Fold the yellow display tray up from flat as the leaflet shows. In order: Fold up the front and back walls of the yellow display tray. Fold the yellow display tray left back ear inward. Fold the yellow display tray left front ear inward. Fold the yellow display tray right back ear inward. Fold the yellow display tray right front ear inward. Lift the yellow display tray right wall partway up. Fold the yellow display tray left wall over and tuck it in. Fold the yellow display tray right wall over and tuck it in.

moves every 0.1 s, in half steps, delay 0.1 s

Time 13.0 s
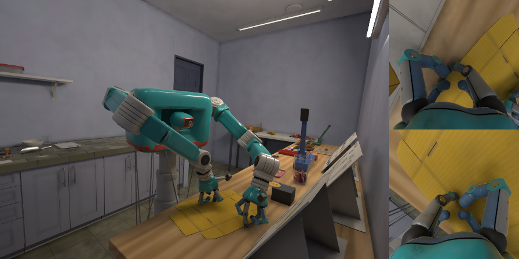C507 R525598431534591525423542452004t500502622i520500591m500519591r480500591e456509387 L550599393467591475422459453004t500498622i519500591m500481591r481500591e575541477

R497516497 L500510510t500504503
Rt500496503 L494502515
R497514497 L492500517
L488500518
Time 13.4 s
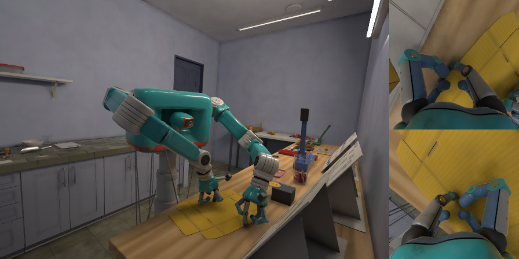C507 R525598431534591525423542452004t500502622i520500591m500519591r480500591e456509387 L550599394468591475422459452007t500501624i519500591m500481591r481500591e577542479

Rt500495503 L488498516t500501500
L490494514
L493490511
Rt500496503 L491488510t500497498
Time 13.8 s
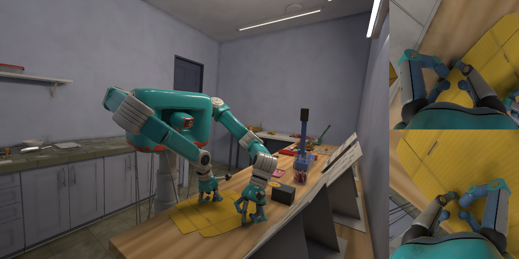C507 R525598432533591525423542452006t500500623i520500591m500519591r480500591e456509387 L549598395468591474422459452010t500505626i519500591m500481591r481500591e577542480

Rt500496503 L491486512t500495498
L491486512t500495498
Rt500495502 L493492513t500494497
hold
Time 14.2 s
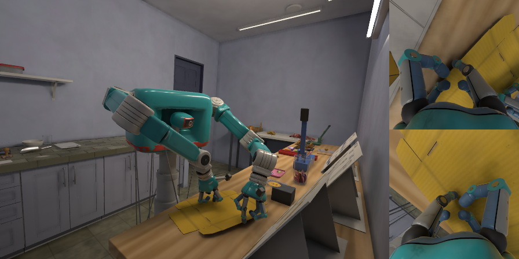C507 R525598432533591525423542452006t500500623i520500591m500519591r480500591e456509387 L549595395468591474422459452008t500503625i519500591m500481591r481500591e578541480

hold
Lt500494496
hold
R499504496 L496508507t500493496
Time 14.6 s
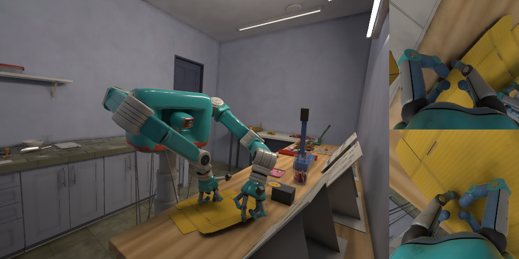C507 R525598432533591525423542452007t500499623i520500591m500519591r480500591e456509387 L549594395468591474422459452008t500502624i519500591m500481591r481500591e578541480

R499494498 L499514504t500493496
R493482513 L503516497
R482474531t500501500 L507512489t500502501
R467482550t500503498 L504506491t500504502
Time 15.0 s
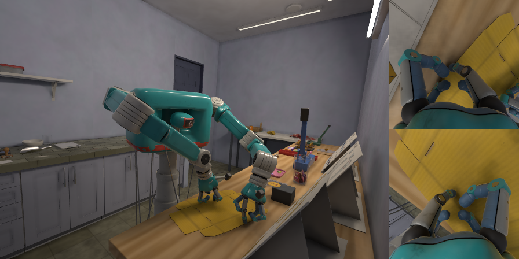C507 R524596433533591525422541452010t500496625i520500591m500519591r480500591e456507386 L549598394467591476422460452001t500496621i519500591m500481591r481500591e576542478

R460494562t500504498e501508502 L503500497
R460506562
R467514550 L500498500t500501501
R481516528 L498500501
